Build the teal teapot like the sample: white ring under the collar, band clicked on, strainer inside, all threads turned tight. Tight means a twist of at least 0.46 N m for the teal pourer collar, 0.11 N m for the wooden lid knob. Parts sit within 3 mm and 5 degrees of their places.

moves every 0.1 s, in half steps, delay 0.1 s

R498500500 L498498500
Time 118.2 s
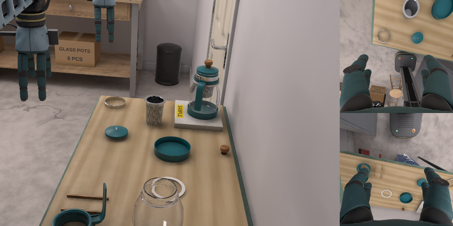C527 R430589449500600500481500598112t519434631i519566631m481566631r481434631e415546375 L455581535500600500519500402112t519566631i519434631m481434631r481566631e385538565

B502503497
B508509489
B516518477
B524527465
B530536455
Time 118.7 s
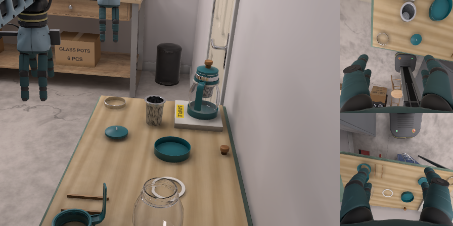C527 R433589449500600500487500599112t519434631i519566631m481566631r481434631e415546377 L463580534500600500513500401112t519566631i519434631m481434631r481566631e396538569

B537542447
R497498504 B542546441
B545549437
B545551435
B545550436
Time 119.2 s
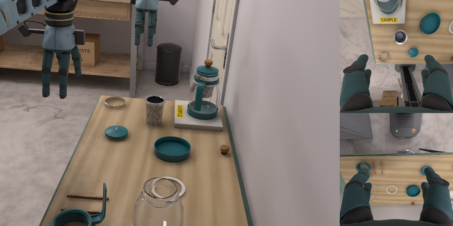C527 R447589455500600500508500600112t519434631i519566631m481566631r481434631e412546387 L493581532500600500492500400112t519566631i519434631m481434631r481566631e434538579

B544548438
B540544443
B535539450
B528532460
B521524470
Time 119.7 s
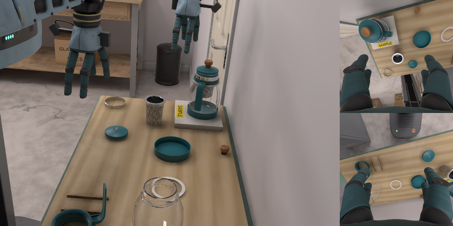C527 R460589457499600500527500596112t519434631i519566631m481566631r481434631e413546397 L521581523500600500473500404112t519566631i519434631m481434631r481566631e471538581

B512515481
hold
hold
hold
L496500499
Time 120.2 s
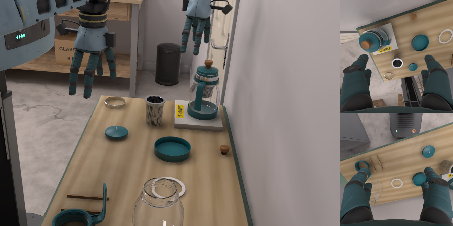C527 R460589456500600500531500595112t519434631i519566631m481566631r481434631e413546398 L523580520500600500469500405112t519566631i519434631m481434631r481566631e477537581

hold
hold
hold
hold
hold
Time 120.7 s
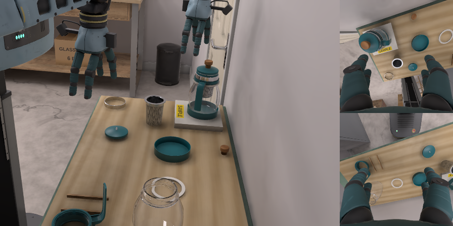C527 R461589456500600500531500595112t519434631i519566631m481566631r481434631e413546398 L524581521500600500469500405112t519566631i519434631m481434631r481566631e477538581

hold
hold
R502500498t500501500i500499500m500499500r500501500 L498500500500496500500t500499500i500501500m500501500r500499500
R513508481t500512500i500488500m500488500r500512500 L494496497500470500500t500488500i500512500m500512500r500488500
R530516458 L489492494500442500500
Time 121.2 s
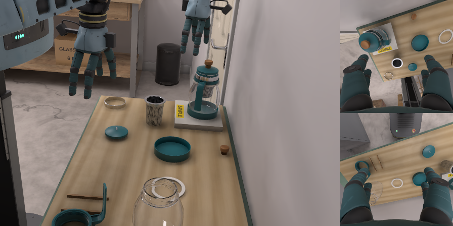C527 R462589456500600500530500595109t519438632i519563632m481563632r481437632e413547398 L524581520500600500473500404109t519562631i519437631m481437631r481563631e477538580

R552526428t500511499i500489499m500489499r500511499 L483488492500418500500t500489500i500511500m500511500r500489500
R571534404t500511499i500490499m500490499r500510499 L481488489500410500500t500496500i500506501m500506501r500494501
R581542390t500511500i500489500m500489500r500511500 L483488488500406500500t500480501i500530500m500530500r500470500
R588546382t500505501i500492501m500492501r500508501 L483490488500406500500t500494501i500510501m500510501r500490501
R589546379t500520499i500469497m500469497r500531497e513518506 L483488490500406500500t500478498i500532495m500532495r500468495
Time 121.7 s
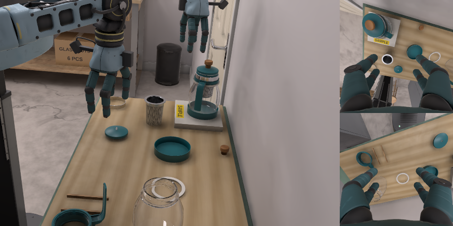C527 R478597435499600501531499595072t519456631i519544632m481544632r481456632e412551397 L521579518500600500539500408064t519542633i519462633m481462633r481538633e477536580

R591546379t500505500i500493500m500493500r500507500e522516513 L483488490500406500500t500509498i500487498m500487498r500513498
R591544379t500520496i500470493m500470493r500530493e537512523 L483488490500406500500t500511499
R588544381t500492500i500511500m500511500r500489500e544514530 L483490490500406500500
R586542384 L483488490500406500500
R578540395 L483490492500410500500
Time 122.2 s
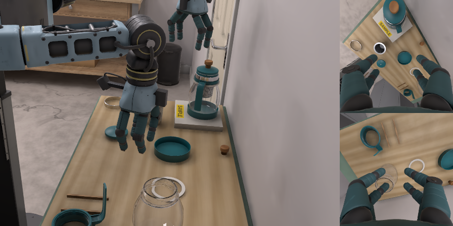C527 R494605413499600502531499595055t519462631i519533631m481533631r481467631e419554401 L518577516500600500584500446083t519550631i519451631m481451631r481549631e476532579

R561532417 L487492494500434500500
R544522441
R524512469
R510504485r500499500
hold
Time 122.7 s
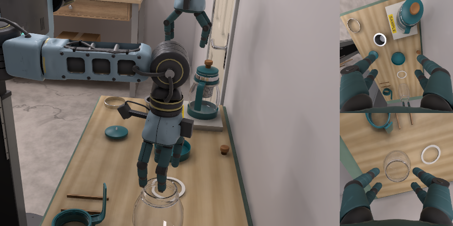C527 R503610401499600501530499595067t519458631i519541631m481541631r481459631e427556409 L517576515500600500596500472085t519550631i519450631m481450631r481551631e475531579

hold
hold
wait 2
R497498504
R495496505 L496498503
hold
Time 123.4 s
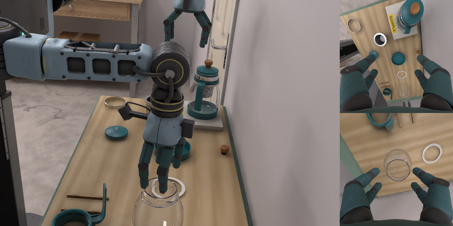C527 R504610401500600500531500595067t519458631i519541631m481541631r481458631e427556409 L517576515500600500596500472085t519550631i519450631m481450631r481551631e475531579

hold
hold
hold
R499522506
R499544508
R499554508
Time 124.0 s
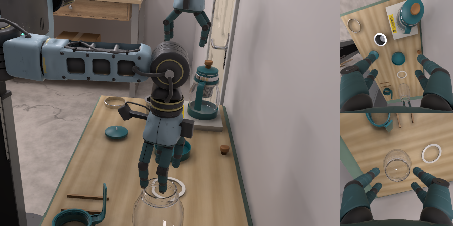C527 R504613402500600500531500595067t519458631i519541631m481541631r481458631e427558409 L516576515500600500596500472085t519550631i519450631m481450631r481551631e475531579

R497548506
R497538504
R496530501
hold
R496508501
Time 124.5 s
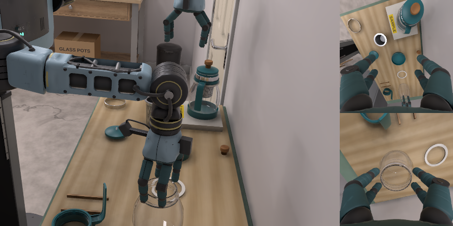C527 R504621402500600500531500595067t519458631i519541631m481541631r481458631e427561409 L516576515500600500596500472085t519550631i519450631m481450631r481551631e475531579

hold
Rt500506500i500494500m500494500r500506500
R498498502t500512500i500488500m500488500r500512500
Rt500512500i500488500m500488500r500512500
Rt500501500i500499500m500499500r500501500
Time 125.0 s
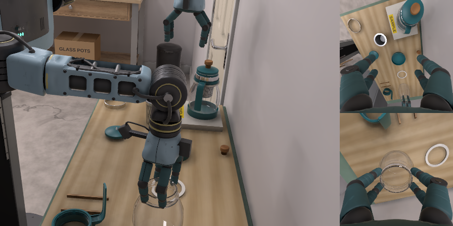C527 R504621402500600500531500595054t519465631i519535631m481535631r481465631e427561409 L516576515500600500596500472085t519550631i519450631m481450631r481551631e475531579

Rt500515496i500476494m500475494r500525494
Rt500531489i500453479m500453479r500547479
Rt500541481i500442464m500442464r500558464
Ri500443464
Rt499538483m500443464
Rm500443463
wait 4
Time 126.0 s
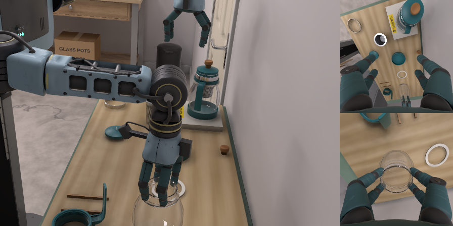C527 R504621402500600500531500595048t519469630i519533631m481533631r481468631e427561409 L517576515500600500596500472085t519550631i519450631m481450631r481551631e475531579

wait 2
R497476506
R498456514
R500446544
R503448581
R508454620e519480521
R513458645e528480534
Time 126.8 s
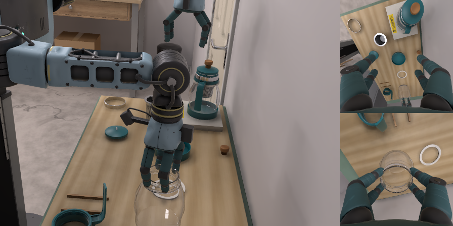C527 R504614410500600500531500595048t519469630i519533631m481534631r481468631e428558409 L516576515500600500596500472085t519550631i519450631m481450631r481551631e475531579

R515462659e536480545 Le501498496
R515470663500500500500e541486556
R513480665e548492567
R513488665e550496577
R512500667e549502587
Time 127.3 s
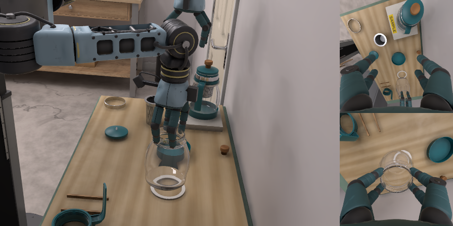C527 R508608442500600499531501595048t519469630i519533631m481534631r481468631e436555420 L517576515500600500596500472085t519550631i519450631m481450631r481551631e475531579

R513510665e548506597
R513518661e541508604
R512518653
R510516626
R506512596
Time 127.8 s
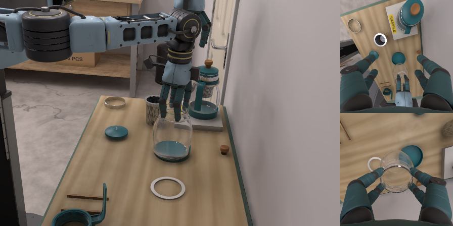C527 R511611474499600500531501595048t519469630i519533631m481533631r481468631e444556440 L517576515500600500596500472085t519550631i519450631m481450631r481551631e475531579

R501506555
hold
hold
R496498499
hold
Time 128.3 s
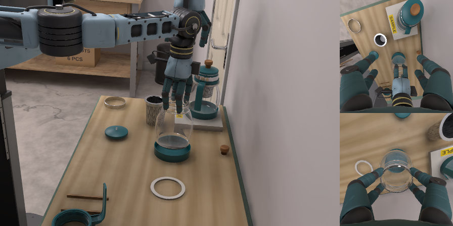C527 R512612484500600500531500595048t519469630i519533631m481533631r481468631e445557446 L517576515500600500596500472085t519550631i519450631m481450631r481551631e475531579

hold
hold
hold
R495498495
hold
hold
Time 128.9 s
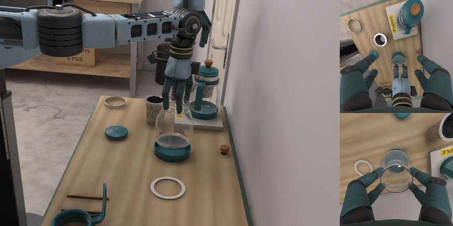C527 R512612484500600500531500595048t519469630i519533631m481533631r481468631e445557446 L517576515500600500596500472085t519550631i519450631m481450631r481551631e475531579

hold
Rt499537484i501443463m501443463r501556465
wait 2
R496500499
R496504499
R496508501
R496512501
R496512501
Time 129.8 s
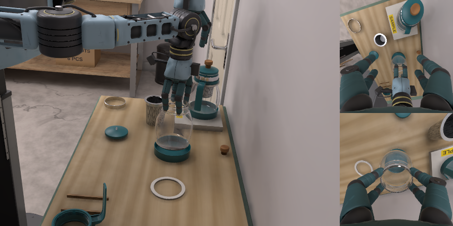C527 R512613484500600500531500595048t519469630i519533631m481533631r481468631e445558446 L517576515500600500596500472085t519550631i519450631m481450631r481551631e475531579

R496512499
R496512499
R496512497
R496514497
R496514497
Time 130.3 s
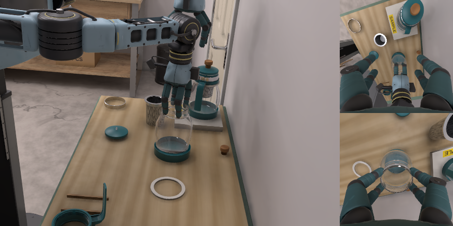C527 R512616484500600500531500595048t519469630i519533631m481533631r481468631e445560446 L517576515500600500596500472085t519550631i519450631m481450631r481551631e475531579

R496514499i501443463m501443463r501556465
R496498499i501443463m501443463r501556465
Ri501443463m501443463r501556465
Ri501443463m501443463r501556465
Ri501443463m501443463r501556465
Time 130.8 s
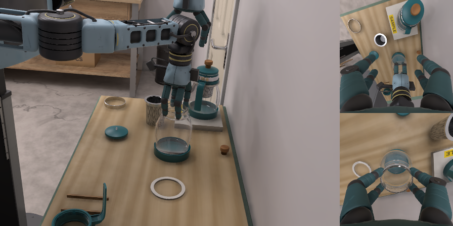C527 R512617484500600499531501595048t519469630i519533631m481534631r481468631e445560447 L517576515500600500596500472085t519550631i519450631m481450631r481551631e475531579

Ri501443463m501443463r501556465
Ri501443463m501443463r501556465
Ri501443463m501443463r501556465
R496496499i501443463m501443463r501556465
Ri501443463m501443463r501556465
R498496500i501443463m501443463r501556465
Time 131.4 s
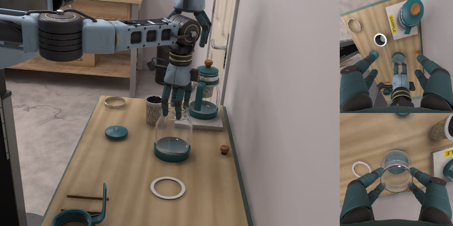C527 R512617484500600500531500595048t519469630i519533631m481534631r481468631e445560446 L517576515500600500596500472085t519550631i519450631m481450631r481551631e475531579

Ri501443463m501443463r501556465
R498496502i501443463m501443463r501556465
R496496501i501443463m501443463r501556465
R494496499i501443463m501443463r502556465
R492496497i501443463m501443463r502556465
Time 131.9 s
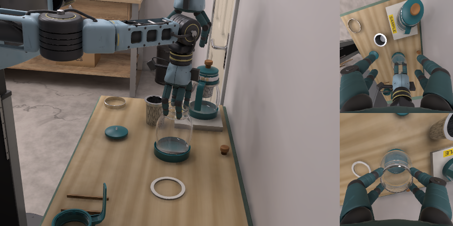C527 R512617485500600500531500595048t519469630i519533631m481534631r481468631e445560447 L517576515500600500596500472085t519550631i519450631m481450631r481551631e475531579

R493498495i502443463m502443463r502556465
R495498495i502443463m502443463r502556465
R497498496t499537485i502443463m502443463r502556465
R499498496i502443463m502443463r502556465
R498498500i502443463m502443463r502556465
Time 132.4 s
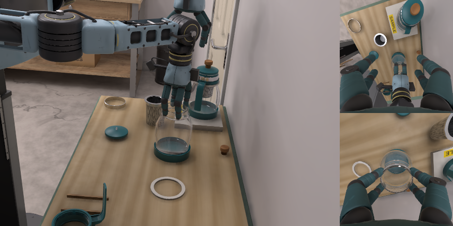C527 R512617484500600500531500595048t519469630i519533631m481533631r481468631e445560446 L517576515500600500596500472085t519550631i519450631m481450631r481551631e475531579

Ri502443463m502443463r502556465
R496502501i502443463m502443463r502556465
R496506501i502443463m502443463r502556465
R496508499i502443463m502443463r502556465
R496510499i502443463m502443463r502556465
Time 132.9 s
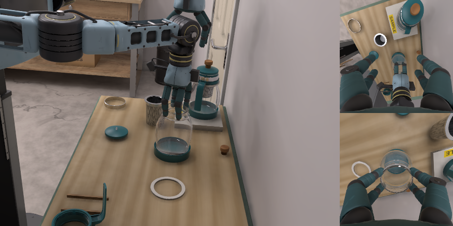C527 R512618484500600500531500595048t519469630i519533631m481533631r481468631e445560446 L517576515500600500596500472085t519550631i519450631m481450631r481551631e475531579

R496510497i502443463m502443463r502556465
R496510499i502443463m502443463r502556465
R496510497i502443463m502443463r502556465
R496508499i502443463m502443463r502556465
R496506497i502443463m502443463r502556465
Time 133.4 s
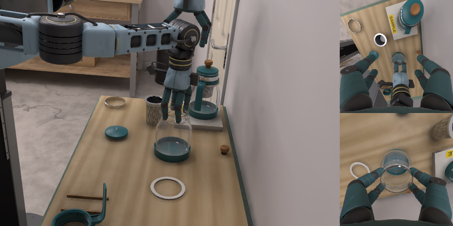C527 R512620484500600500531500595048t519469630i519533631m481533631r481468631e445562447 L517576515500600500596500472085t519550631i519450631m481450631r481551631e475531579

Ri502443463m502443463r502556465
Ri502443463m502443463r502556465
Ri502443463m502443463r502556465
Ri502443463m502443463r502556465
Ri502443463m502443463r502556465
R496504499i502443463m502443463r502556465
R496510499i502443463m502443463r502556465
R496514499i502443463m502443463r502556465
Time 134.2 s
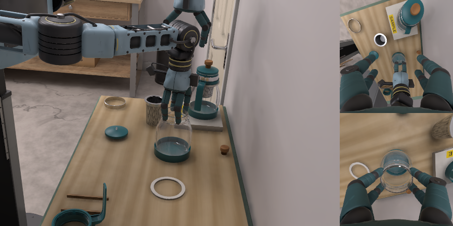C527 R512620484500600500531500595048t519469630i519533631m481533631r481468631e445562446 L516576515500600500596500472085t519550631i519450631m481450631r481551631e475531579

R496518499i502443463m502443463r502556465
R498524500i502443463m502443463r502556465
R498528500t499538483i500443465m500443465
R498530500
hold
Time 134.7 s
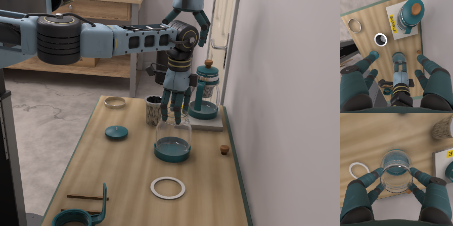C527 R512621484501600500531499595048t519469630i519533631m481533631r481467631e445562447 L516575515500600500596500472085t519550631i519450631m481450631r481551631e475531579

hold
R498518500
R498510500t499530489i500453478m500453478r500546478
R498504500t500511498i500482496m500482496r500518496
R498500500t500499500i500501500m500501500r500499500
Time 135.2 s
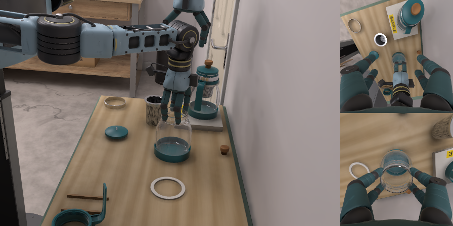C527 R512620484500600500531500595049t519468630i519533631m481534631r481467631e445562447 L516576515500600500596500472085t519550631i519450631m481450631r481551631e475531579

R496498499t500497500i500503500m500503500r500497500
R496496499t500496500i500505500m500505500r500496500
R496490499t499494500i500506500m500506500r500495500
R495476495t499492501i500507500m500507500r500494500
R494450483i500504500m500504500
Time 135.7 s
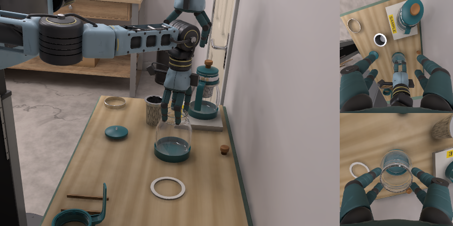C527 R512619484500600500531500595064t519460630i519541631m481541631r481460631e445561446 L517576515500600500596500472085t519550631i519450631m481450631r481551631e475531579

R493428461t500497500
R490426420t500500501e487462442
R487444381e479468417
R487476353
R486508345500500500500
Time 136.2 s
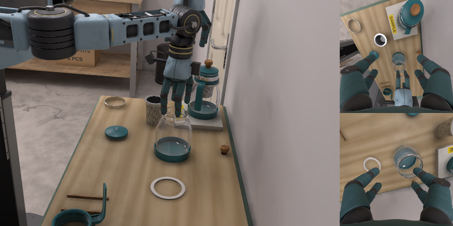C527 R511608468500600500531500595068t519458632i519542631m481542631r481458631e442555433 L517576515500600500596500472085t519550631i519450631m481450631r481551631e475531579

R488554361
R489592386t500500499
R491624416
R492636438
R493620459
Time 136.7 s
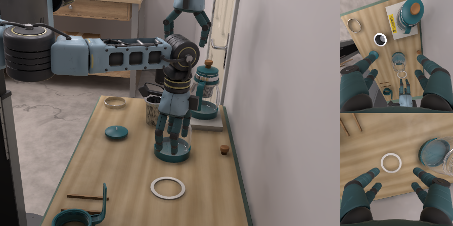C527 R510625445500600500531500595068t519458631i519542631m481542631r481458631e436564422 L517576515500600500596500472085t519550631i519450631m481450631r481551631e475531579

R495594473e499538508
R496556485
hold
hold
hold
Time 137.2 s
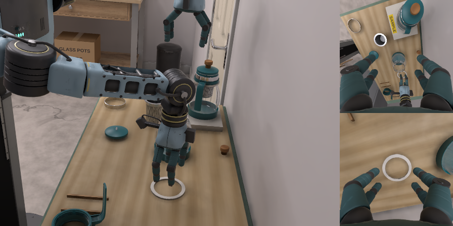C527 R509638442500600500531500595068t519458631i519542631m481542631r481458631e436569422 L517576515500600500596500472085t519550631i519450631m481450631r481551631e475531579

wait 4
R498498502
hold
hold
hold
R498524502
R499546504
R499558504
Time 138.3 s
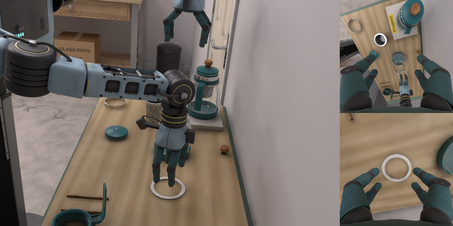C527 R510642442500600500531500595068t519458631i519542631m481542631r481458631e436571423 L516576515500600500596500472085t519550631i519450631m481450631r481551631e475531579

R498554502
R498542502
R496532499
R496518499
hold
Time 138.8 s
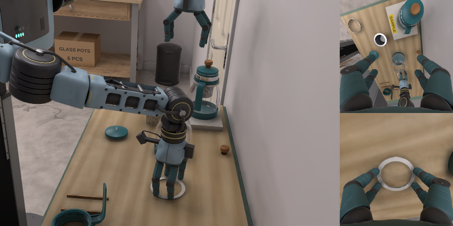C527 R510649442500600500531500595068t519458631i519542631m481542631r481458631e437575426 L517576515500600500596500472085t519550631i519450631m481450631r481551631e475531579

hold
Rt500500501i500500501r500500501
R498504500t500506501i500494501m500494501r500506501
Rm500494500
Rt500505500i500495500r500505500
Rt500500499i500495500m500495500r500505500
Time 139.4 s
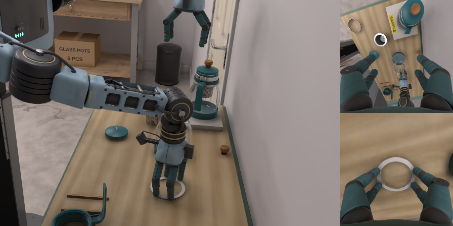C527 R510649442500600500531500595065t519460631i519541631m481540631r481461631e437575427 L516576515500600500596500472085t519550631i519450631m481450631r481551631e475531579

Rm500495500r500505500
Ri500495500m500495500r500501500
R496506499t500500501m500495500r500500499
Ri500495500m500495500
Ri500495500m500499500
Ri500495500r500501500
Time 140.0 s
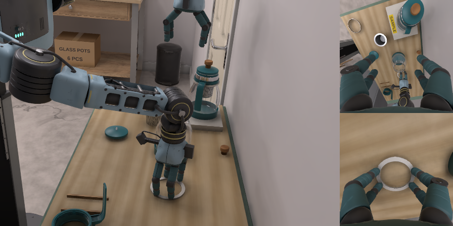C527 R510649442500600500531500595062t519458630i519536631m481536631r481460631e437575427 L516576515500600500596500472085t519550631i519450631m481450631r481551631e475531579

Rt500500499r500501501
Ri500495500
hold
Rt500503501i500497500m500497500r500504500
Rt500507500i500491499m500491499r500510499
Rt500511500i500485498m500485498r500516499
Rt500512499i500483497m500483497r500517498
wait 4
R496504497
R496502497
R496500497
hold
hold
R496500499
hold
